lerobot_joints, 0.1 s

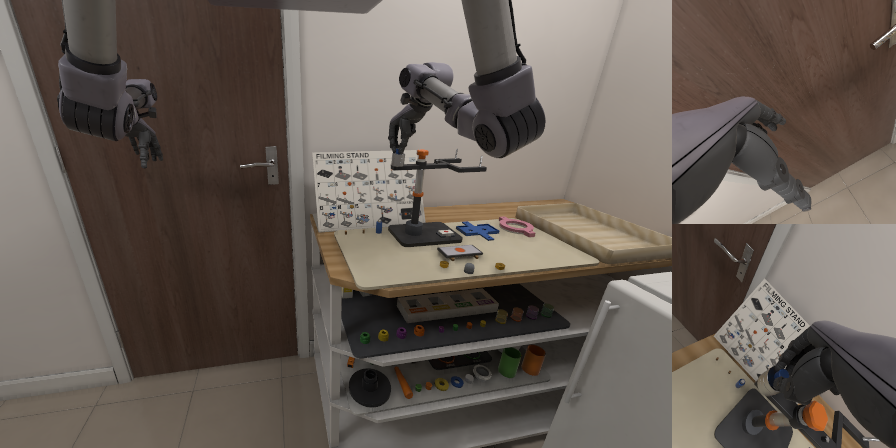R joints -6 26 120 29 -74 -1, 447 -337 314, 1 0 -100, 97 26 1, 8, tips 14 36 123, 21 58 125, 5 60 125, -12 43 56, -28 40 51. L joints 21 21 79 22 -64 -4, 594 424 272, 0 0 -100, -100 0 0, 96, tips 15 12 123, 26 -105 124, 5 -106 125, -16 -106 122, -40 -102 103. Torso joints 788. Base. Camera -480 37 471, 91 -17 -38, -19 -98 1
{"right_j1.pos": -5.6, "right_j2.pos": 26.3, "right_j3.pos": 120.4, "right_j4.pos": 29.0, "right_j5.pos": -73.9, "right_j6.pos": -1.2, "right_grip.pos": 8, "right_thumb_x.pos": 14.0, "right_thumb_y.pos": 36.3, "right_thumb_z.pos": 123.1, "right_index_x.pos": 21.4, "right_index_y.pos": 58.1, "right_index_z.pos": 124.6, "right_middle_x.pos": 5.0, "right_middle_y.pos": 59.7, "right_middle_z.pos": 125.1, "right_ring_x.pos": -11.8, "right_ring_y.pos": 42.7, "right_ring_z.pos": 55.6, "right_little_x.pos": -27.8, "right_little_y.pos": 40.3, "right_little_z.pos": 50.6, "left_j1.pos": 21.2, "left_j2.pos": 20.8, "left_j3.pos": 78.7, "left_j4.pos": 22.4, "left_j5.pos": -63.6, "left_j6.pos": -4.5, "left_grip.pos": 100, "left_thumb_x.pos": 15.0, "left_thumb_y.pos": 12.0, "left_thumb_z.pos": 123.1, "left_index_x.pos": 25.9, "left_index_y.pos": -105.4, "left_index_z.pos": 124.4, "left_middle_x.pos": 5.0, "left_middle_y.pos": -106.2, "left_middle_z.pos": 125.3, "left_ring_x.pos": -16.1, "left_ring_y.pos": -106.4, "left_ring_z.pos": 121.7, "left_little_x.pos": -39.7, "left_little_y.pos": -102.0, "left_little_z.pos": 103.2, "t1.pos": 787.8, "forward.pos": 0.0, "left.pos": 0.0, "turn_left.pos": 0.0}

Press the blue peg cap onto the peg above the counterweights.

{"right_j1.pos": -4.9, "right_j2.pos": 26.5, "right_j3.pos": 120.2, "right_j4.pos": 29.5, "right_j5.pos": -75.1, "right_j6.pos": -1.0, "right_grip.pos": 0, "right_thumb_x.pos": 19.8, "right_thumb_y.pos": 71.9, "right_thumb_z.pos": 104.2, "right_index_x.pos": 19.4, "right_index_y.pos": 39.1, "right_index_z.pos": 116.2, "right_middle_x.pos": 5.0, "right_middle_y.pos": 40.2, "right_middle_z.pos": 115.1, "right_ring_x.pos": -11.6, "right_ring_y.pos": 42.4, "right_ring_z.pos": 56.0, "right_little_x.pos": -27.8, "right_little_y.pos": 40.3, "right_little_z.pos": 50.5, "left_j1.pos": 21.1, "left_j2.pos": 20.8, "left_j3.pos": 78.9, "left_j4.pos": 22.4, "left_j5.pos": -63.8, "left_j6.pos": -4.4, "left_grip.pos": 100, "left_thumb_x.pos": 15.0, "left_thumb_y.pos": 12.0, "left_thumb_z.pos": 123.1, "left_index_x.pos": 25.9, "left_index_y.pos": -105.4, "left_index_z.pos": 124.4, "left_middle_x.pos": 5.0, "left_middle_y.pos": -106.2, "left_middle_z.pos": 125.3, "left_ring_x.pos": -16.1, "left_ring_y.pos": -106.4, "left_ring_z.pos": 121.7, "left_little_x.pos": -39.7, "left_little_y.pos": -102.0, "left_little_z.pos": 103.2, "t1.pos": 787.2, "forward.pos": -0.1, "left.pos": 0.0, "turn_left.pos": 0.0}
